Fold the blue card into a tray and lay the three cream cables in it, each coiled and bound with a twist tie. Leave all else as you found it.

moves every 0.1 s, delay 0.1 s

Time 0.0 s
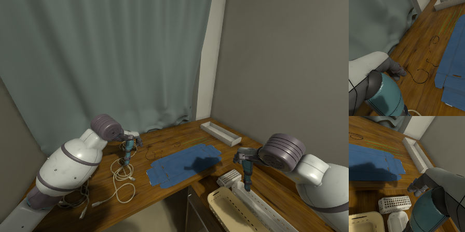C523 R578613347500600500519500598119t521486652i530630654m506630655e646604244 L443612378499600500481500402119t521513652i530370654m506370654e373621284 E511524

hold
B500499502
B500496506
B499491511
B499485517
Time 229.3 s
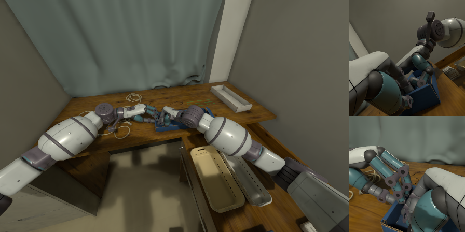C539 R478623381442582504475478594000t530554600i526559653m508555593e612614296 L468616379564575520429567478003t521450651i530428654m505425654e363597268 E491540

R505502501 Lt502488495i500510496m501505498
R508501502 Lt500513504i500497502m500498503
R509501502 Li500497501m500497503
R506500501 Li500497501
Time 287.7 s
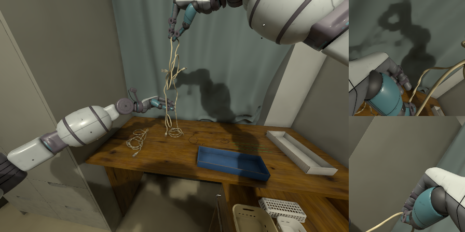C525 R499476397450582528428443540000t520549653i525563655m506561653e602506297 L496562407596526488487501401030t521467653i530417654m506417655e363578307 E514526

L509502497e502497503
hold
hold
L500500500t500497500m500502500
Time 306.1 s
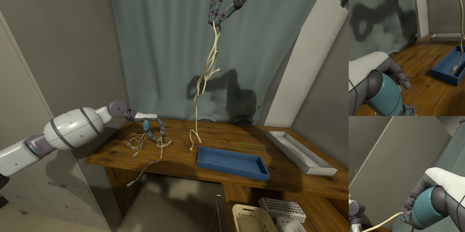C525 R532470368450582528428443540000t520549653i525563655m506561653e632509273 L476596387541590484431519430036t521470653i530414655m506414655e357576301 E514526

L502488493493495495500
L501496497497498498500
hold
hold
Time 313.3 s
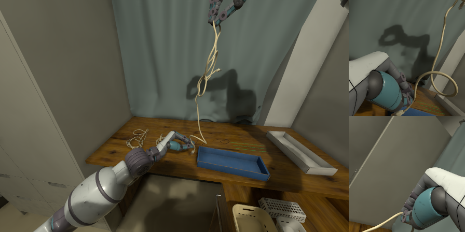C525 R532470368450582528428443540000t520549653i525563655m506561653e632509273 L519594364594534509497534406000t520448653i532438655m506441654e380633276 E514526

hold
hold
hold
hold
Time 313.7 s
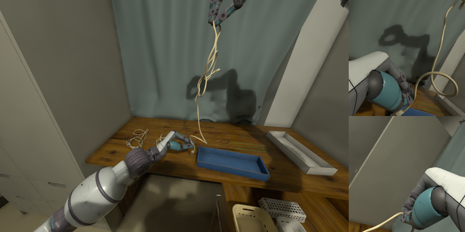C525 R532470368450582528428443540000t520549653i525563655m506561653e632509273 L519594364594534509497534406000t520448653i532438655m506441654e380633276 E514526

hold
hold
hold
hold
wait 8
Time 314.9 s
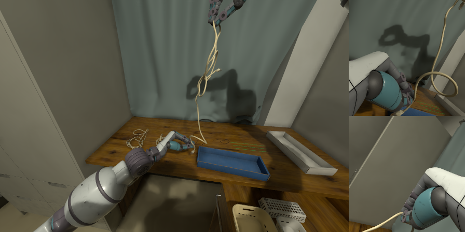C525 R532470368450582528428443540000t520549653i525563655m506561653e632509273 L519594364594534509497534406000t520448653i532438655m506441654e380633276 E514526

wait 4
Lt504475489i497517492m501505496
Lt502493495i498503497m500492500
L500501500t501513500i500486501m500477504
Lt501520501i500485500m499474504
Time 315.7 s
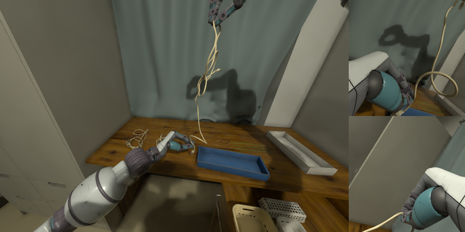C525 R532470368450582528428443540000t520549653i525563655m506561653e632509273 L519594364594534509497534406000t520448652i531436655m506437653e380633276 E514526

Li500482501m500484501
Li499488500m500494498
Lm501500498
hold
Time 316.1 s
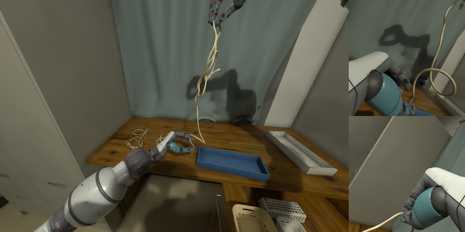C525 R532470368450582528428443540000t520549653i525563655m506561653e632509273 L519595364594534509497534406028t521466654i531419655m505417655e380633276 E514526

hold
hold
hold
hold
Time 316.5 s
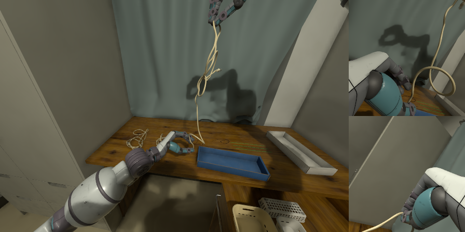C525 R532470368450582528428443540000t520549653i525563655m506561653e632509273 L519595364594534509497534406030t521468654i530417655m506417655e380633276 E514526

L500500501
hold
L499501500
hold
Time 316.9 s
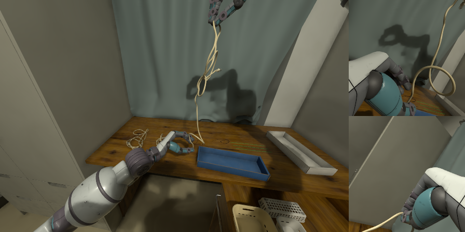C525 R532470368450582528428443540000t520549653i525563655m506561653e632509273 L519595364594534509497534406030t521468654i530417655m506417655e380633276 E514526

hold
L500500501
hold
L500501500
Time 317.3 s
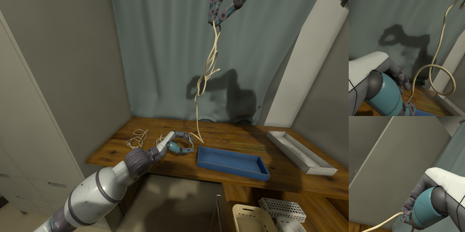C525 R532470368450582528428443540000t520549653i525563655m506561653e632509273 L519595364594534509497534406030t521468654i530417655m506417655e380633276 E514526

hold
hold
L500500500
hold
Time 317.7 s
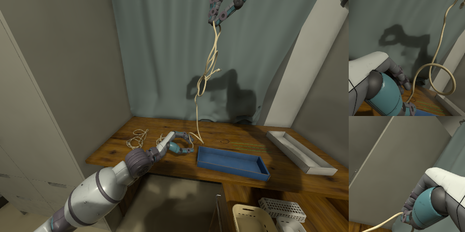C525 R532470368450582528428443540000t520549653i525563655m506561653e632509273 L519595364594534509497534406030t521468654i530417655m506417655e380633276 E514526

hold
L503502499
L506503498t500496500i500503500m500502500
L506503499t500493500i500506500m500506500
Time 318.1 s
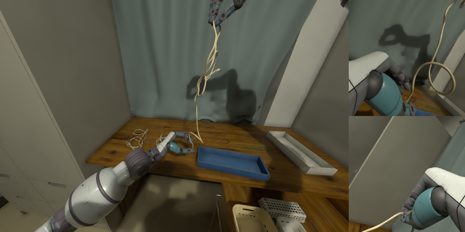C525 R532470368450582528428443540000t520549653i525563655m506561653e632509273 L519595364594534509497534406030t521468654i530417655m506417655e380634276 E514526

hold
Lt500494500i500506500m500506500
Lt500495500i500506500m500506500
Lt500495500i500506500m500506500
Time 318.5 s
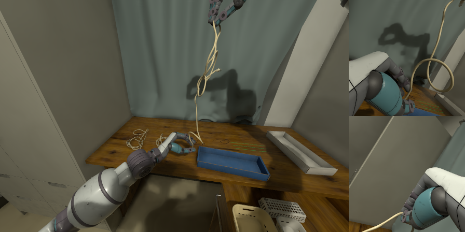C525 R532470368450582528428443540000t520549653i525563655m506561653e632509273 L521596364594534509497534406016t522460654i530424655m506423655e382635276 E514526

Lt500495500i500506500m500506500
Lt500494500i500507500m500506500
Lt500494500i500507500m500506500
Lt500494499i500507499m500506499
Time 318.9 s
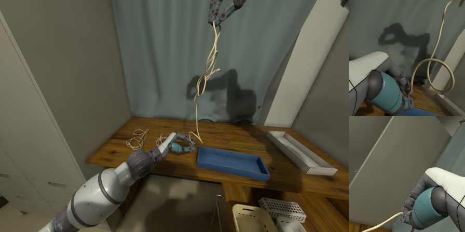C525 R532470368450582528428443540000t520549653i525563655m506561653e632509273 L521596364594534509497534406003t522454654i530431655m506431655e382635276 E514526

Lt500493499i500508499m500506499
Lt500497499m500507499
Lt500492498m500503499
Lt501479493i499514495m500507496
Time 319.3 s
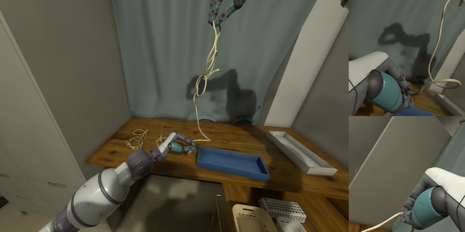C525 R532470368450582528428443540000t520549653i525563655m506561653e632509273 L521596364594534509497534406000t522455655i530435656m506436656e382635276 E514526

Lt503468487i498520491m501509494
Lt503466486i498522490m501511494
hold
hold
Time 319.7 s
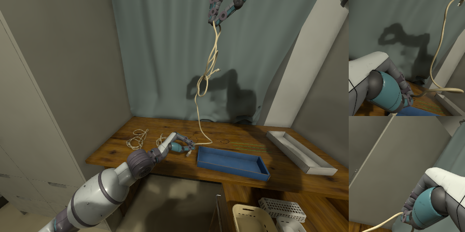C525 R532470368450582528428443540000t520549653i525563655m506561653e632509273 L521596364594534509497534406000t521450653i529438655m506437654e382635276 E514526

hold
hold
hold
hold
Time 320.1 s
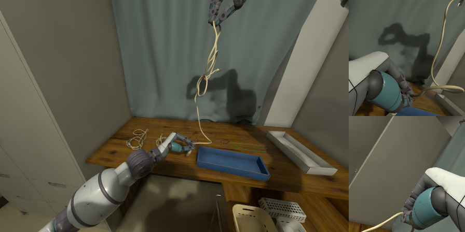C525 R532470368450582528428443540000t520549653i525563655m506561653e632509273 L521596364594534509497534406000t520450653i530437655m506438654e382635276 E514526

hold
hold
hold
hold
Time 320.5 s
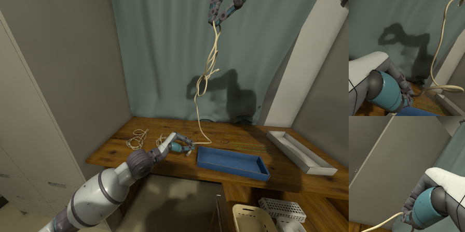C525 R532470368450582528428443540000t520549653i525563655m506561653e632509273 L521596364594534509497534406000t520450653i530437655m506438654e382635276 E514526

hold
hold
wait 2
E492498
E469491
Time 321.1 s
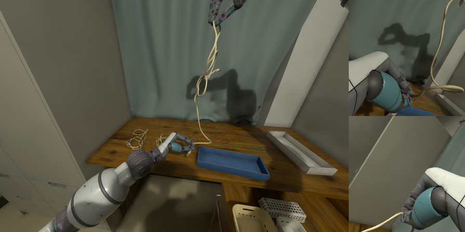C525 R532470368450582528428443540000t520549653i525563655m506561653e632509273 L521596364594534509497534406000t520450653i530437655m506438654e382635276 E514526

E442483
E424478
E429480
hold
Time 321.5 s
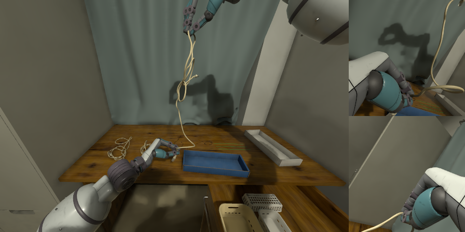C522 R506471371446582519422443527000t520549653i525563655m506561653e622510296 L496597365590534526514534407000t520450653i530437655m506438654e375636253 E504523

hold
hold
hold
hold
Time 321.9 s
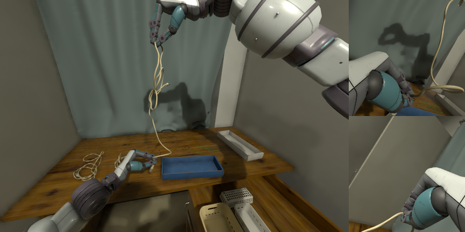C520 R483472371444582510419443514000t520549653i525563655m506561653e609511315 L474598363585534540529534410000t520450653i530437655m506438654e373637233 E495520

hold
hold
R515501503500500501500 L487484499497500498500e482483503
R529502507500500503500 L474469498494501496500e467467505
R538502509500500504500 L467460497493502495500e460458505
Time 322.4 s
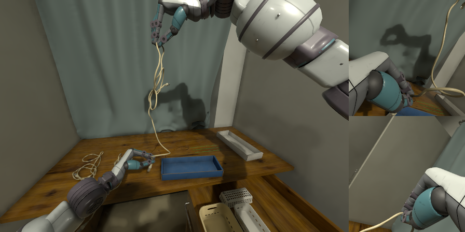C520 R485472371443582510419443513000t520549653i525563655m506561653e611511315 L472597362585534540529532410000t520450653i530437655m506438654e371635233 E494520

R538503509500500503500 L468461497492502495500
R537502509500500503500 L467460498492502495500
R535502509501500503500e517511492 L467460499493502495500
R535503509501500502500e517510491 L468461498493502495500
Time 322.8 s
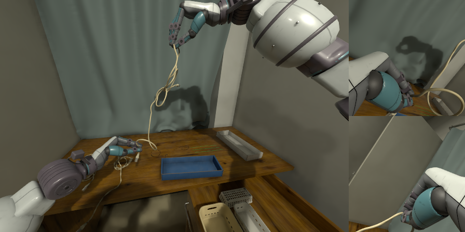C520 R502472375439578510423438513000t520549653i525563655m506561653e618518312 L456578361589531533529518406000t520450653i530437655m506438654e355617235 E494520

R536504508500500502500e516510491 L469461498493502495500
R536504508500500503500e516512491 L470459497494502496500
R536507508500500503500 L472461497495502496500
R535505507501500503500 L473457498496502496500
